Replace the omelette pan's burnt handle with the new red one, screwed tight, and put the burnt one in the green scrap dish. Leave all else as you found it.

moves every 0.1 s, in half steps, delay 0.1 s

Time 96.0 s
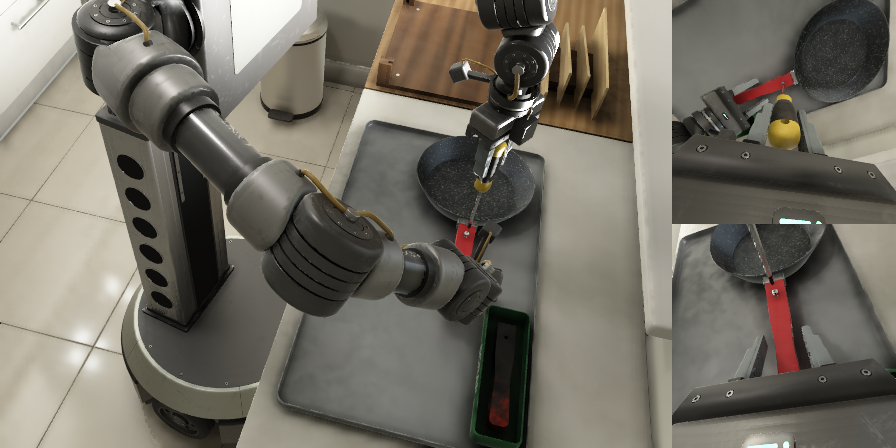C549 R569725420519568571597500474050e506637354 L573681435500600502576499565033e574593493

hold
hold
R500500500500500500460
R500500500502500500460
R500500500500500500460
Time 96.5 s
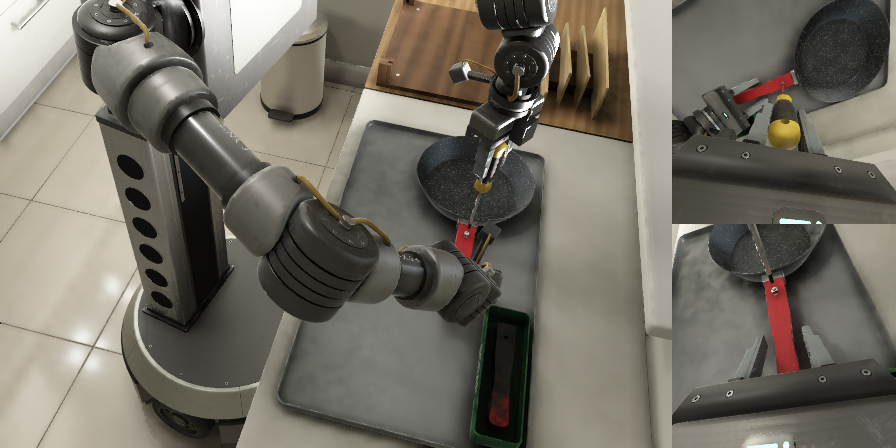C549 R569726419519568570597500474050e506638354 L573681435500600502576499565033e574593493

R500498500500500500460
R500498502500500500469
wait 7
R500498502
hold
hold
L500508502
L500516502e502506500
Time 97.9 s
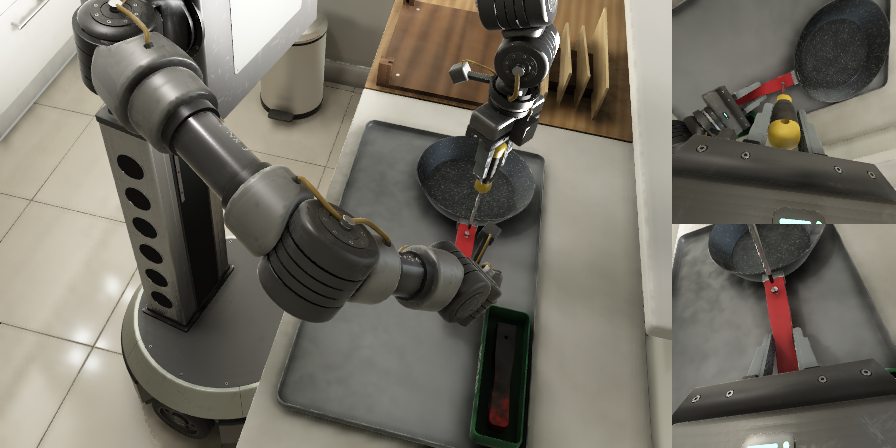C549 R569726419519569570597500474027e506638354 L573681435500600502576499565033e574593493

L500520502e502508498
R500498502 L500518500500506500500e500506498
L498510500500548500500e496496498
L500504502500592500500e490482497
L500504502500620500500
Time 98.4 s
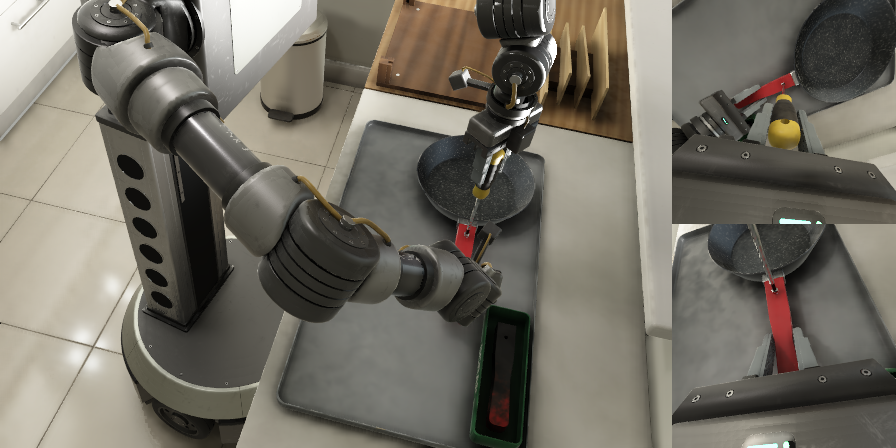C549 R569726419519569570597500474027e506638354 L573685435500600501583499556033e574594492

L500506500500626500500
L500506500500626500500e481472492
L500504500500624500500
L500504500500626500500
L498504500500626498500
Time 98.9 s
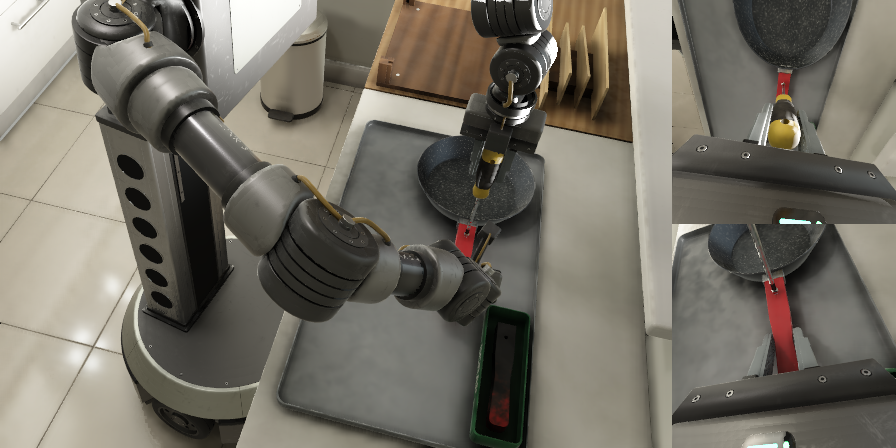C549 R569726419519569570597500474027e506638354 L573685435500600500589500455033e570587491

L498504500498626500500
L500504502498626500500e494492499
L500504502498626500500e501500504
L500504500498626500500e507508505
L500504500500626500500
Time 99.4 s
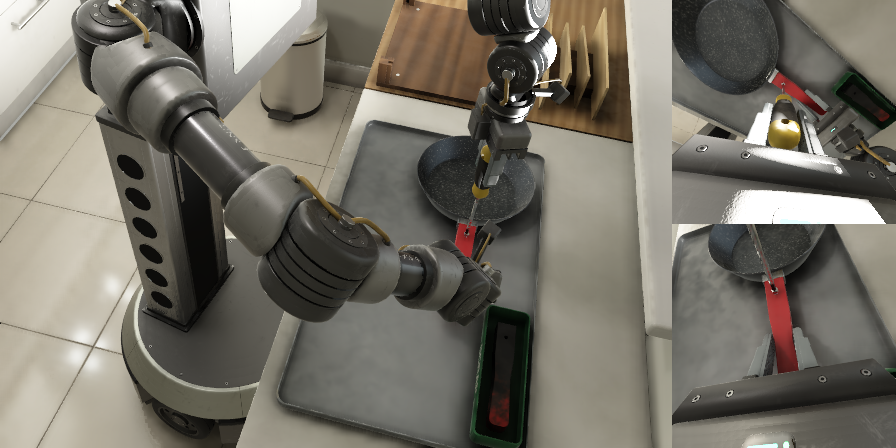C549 R569726419519569570597500474027e506638354 L573685435501600499501499400033e567583491

L500506500500626500500e504502502
L500504500498628500500e508508503
L500504500498628502500
L502506500500626502500e504506501
L500504500500626500500e504506501
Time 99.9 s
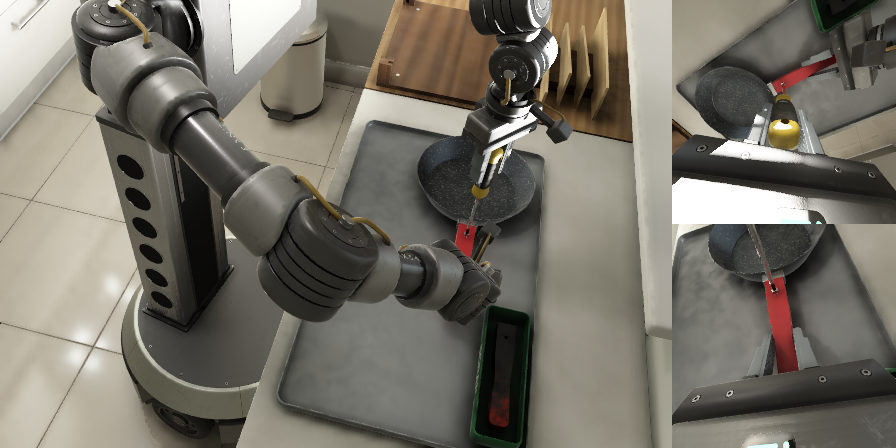C549 R569726419519569570597500474027e506638354 L573685435500600499412499453033e568583491

L500504500498626500500e504504501
L500504502498626502500e502502500
L500504500500628502500e502506498
L500504500500628502500e501506496
L500504500500626502500e501504496
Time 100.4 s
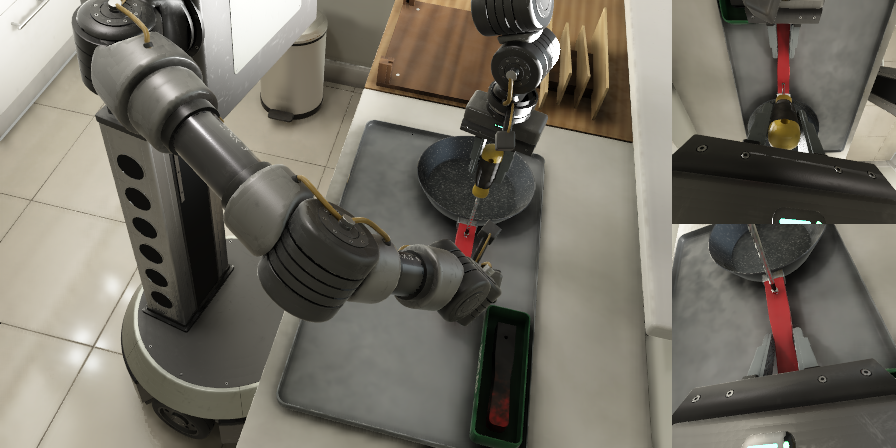C549 R569726419519569570597500474027e506638354 L573685435499600500417499556033e568583491

L500504500500618502500e502506498
L500504502500578500500
L500504502500534500500
hold
hold
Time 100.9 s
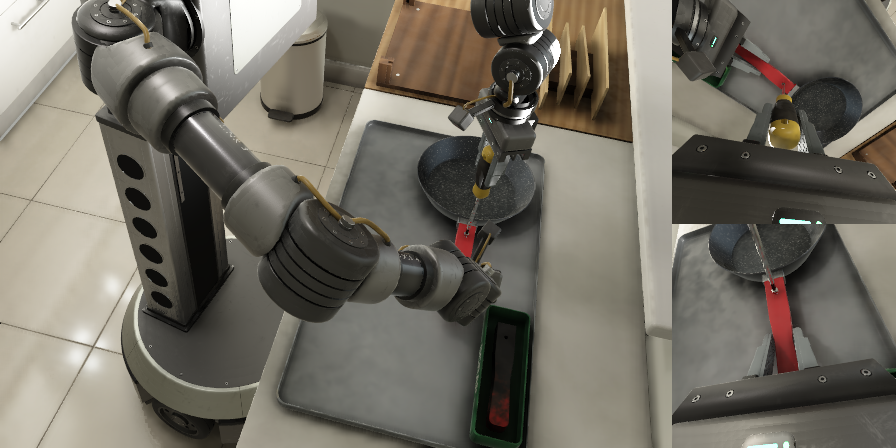C549 R569726419519569570597500474027e506638354 L573685435499600501481499598033e567584490

L500496500
L500490500500492500500
L500490500500450500500
L500494502500404500500
L498498502500378500500
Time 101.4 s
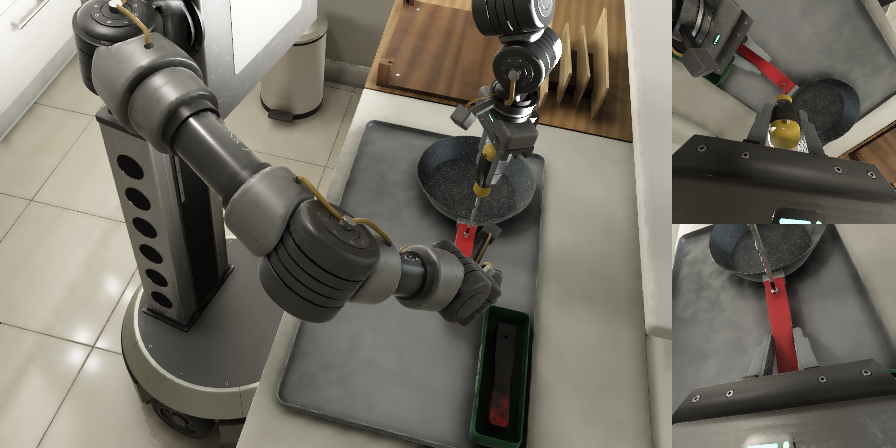C549 R569726419518569570597500475027e506638354 L573684435499600501469499595033e568584491

L498498502500376500500
L498500500500374500500
L500498500500374498500
L500500502500374498500
L500500500500374500500
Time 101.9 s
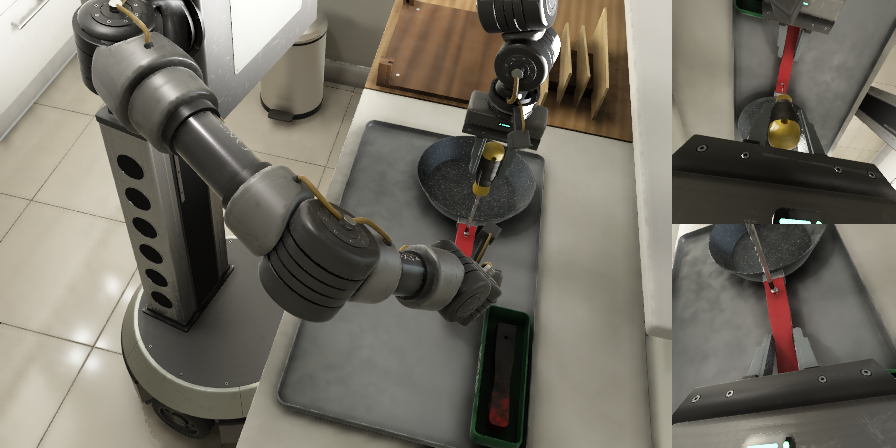C549 R569726420518569570597500475027e506638354 L573683435499600500402499517033e574591494

L498500500500372500500e511520505
L498498500500372500500e504508501
L498498502500374498500e498496500
L498500500500374498500e498500498
L500500500500372500500e495494495
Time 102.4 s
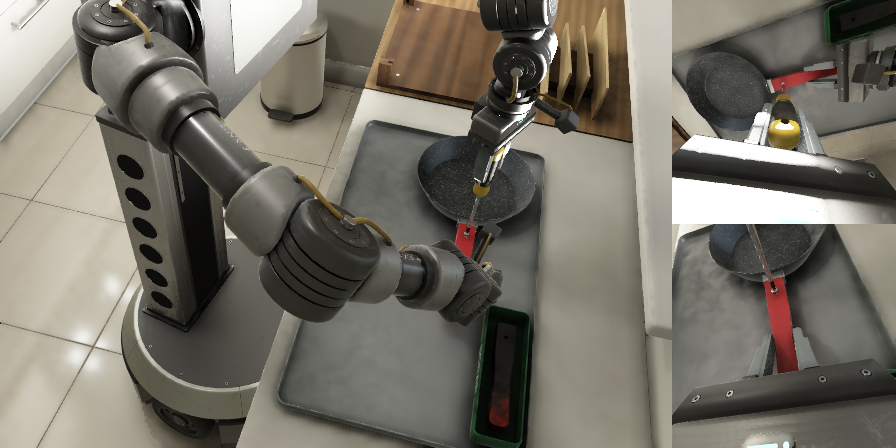C549 R569726420518569570597500474027e506638354 L573683435500600499440499420033e576595495

L500498500500372500500
L500498500500372500500e497498496
L500500500500372500500e497498496
L500500500500372500500e495494495
L498498500500372500500e497498496
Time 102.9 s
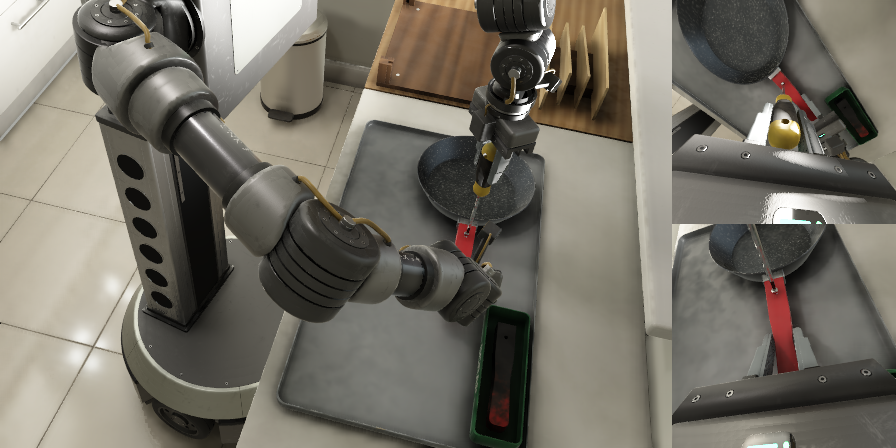C549 R569726420518569570597500474027e506638354 L573683435501600500546499411033e575595494

L500498502500374500500e499500496
L500498502500372500500e496496498
L500500502500372500500
L500500500500380500500
L500506500500422500500
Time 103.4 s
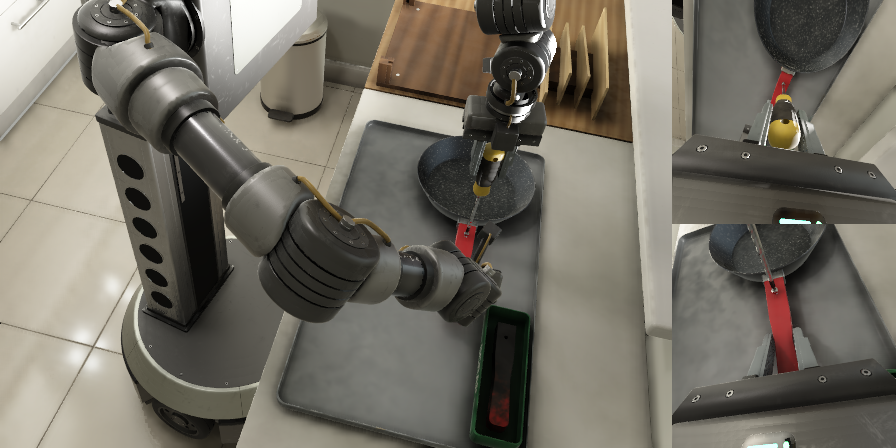C549 R569726420519568570597500474027e506638354 L573683435501600501600499501033e575595493

L500512502500476500500
L500510502500544500500
L498506500500594500500
R500498502 L498504500500622500500e488474497
L500504500500630500500
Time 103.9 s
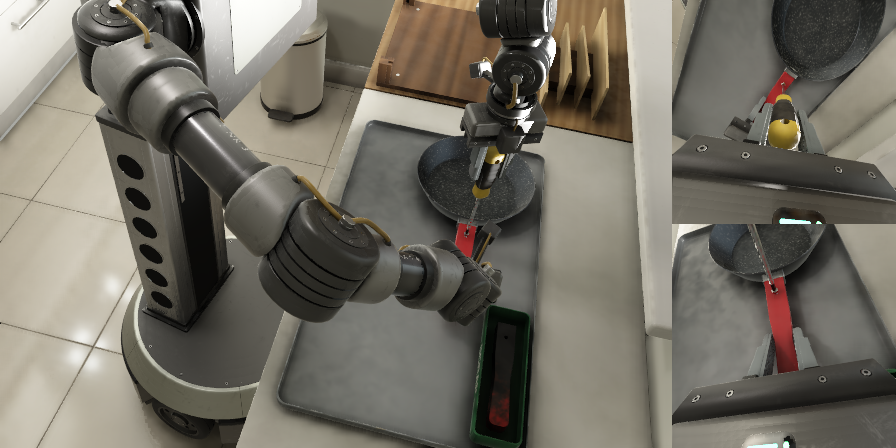C549 R569726420519569570597500474027e506638354 L573685435501600501600499505033e576597493

L500504500500630500500
L500504500498628500500e486472498
L500504500498628500500
L500504500498628500500
L498504500498630500500
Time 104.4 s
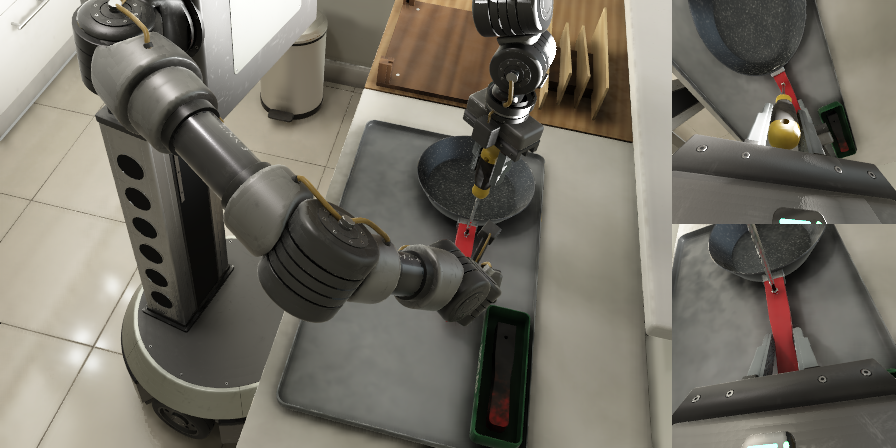C549 R569726420519569570597500474027e506638354 L573685435500600500549500413033e572589492

L498504500498630500500e481472494
L500504500498628500500
L500504500498628500500e490486497
L500504500498630500500e498498500
L500504500498630500500e500500500
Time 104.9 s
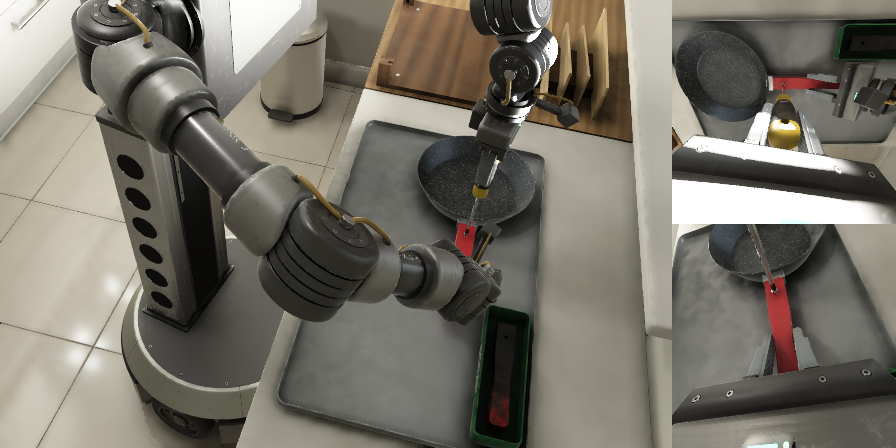C549 R569726420519569570597500474027e506638354 L573685435500600499444499417033e568583491

L500504500498630500500e502502500
L500504500498630500500e502502500
L500504500500628502500e502506498
L500504500500628502500e502506498
L500504500500628502500e502504498
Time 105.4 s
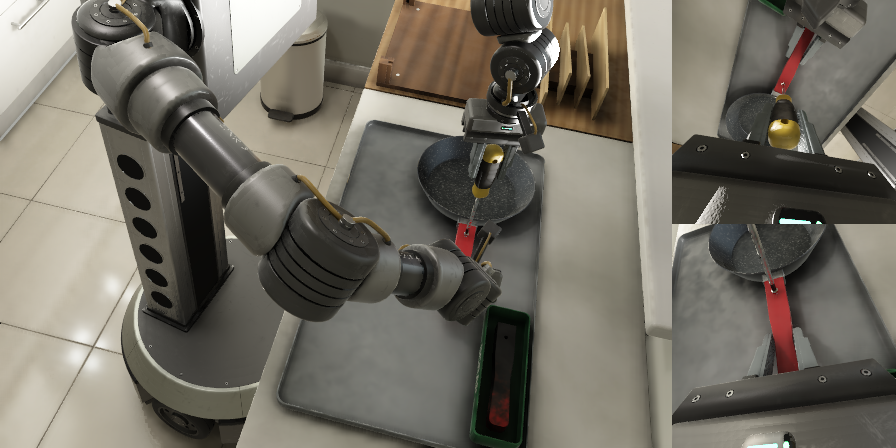C549 R569726420519569570597500474027e506638354 L573685435499600500401499515033e568583491

L500504500498630502500e500502498
L500504500498628502500e502506498
L500504500500620500500e500504498
L500504500500578500500
L500504502500532500500
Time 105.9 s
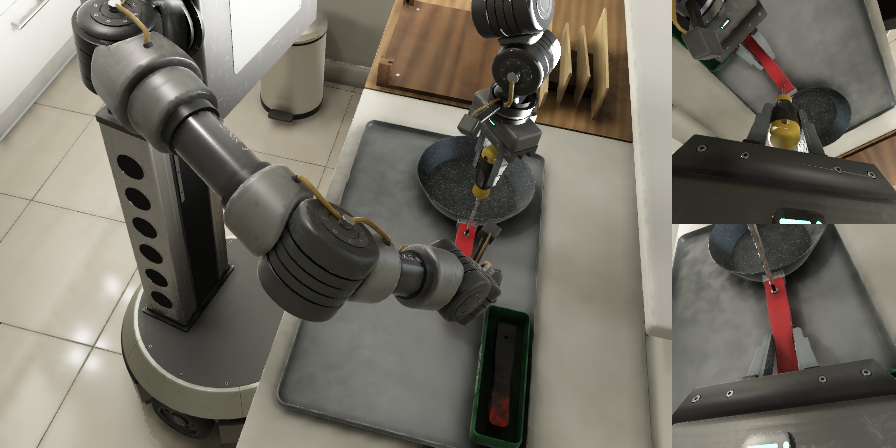C549 R569726420519569570597500474027e506638354 L573685435499600501467499595033e567584490

L500504502498508500500
hold
hold
L500496500
L500490500500492500500
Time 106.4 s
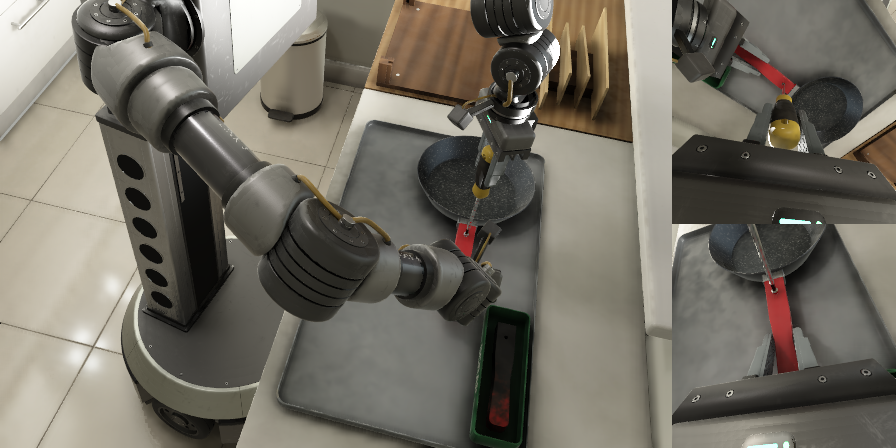C549 R569726420519569570597500474027e506638354 L573685435499600501481499598033e567583490

L500488500500452500500
L500494502500406500500
L498498502500380500500
L500500500500372500500
L500500500500374500500
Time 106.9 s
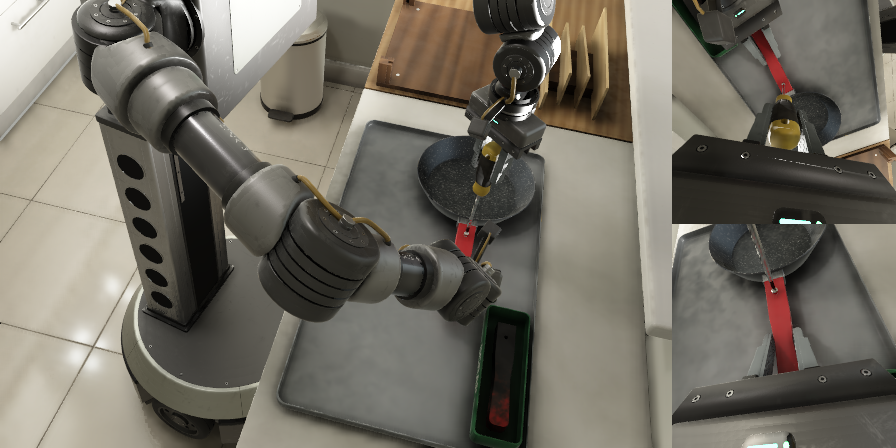C549 R569726420519569570597500474027e506638354 L573684435499600500433499575033e570586492

L498500500500374500500
L498500502500372500500
L498498502500372500500
L500498500500374498500e512524503
L500500500500374498500e500506498
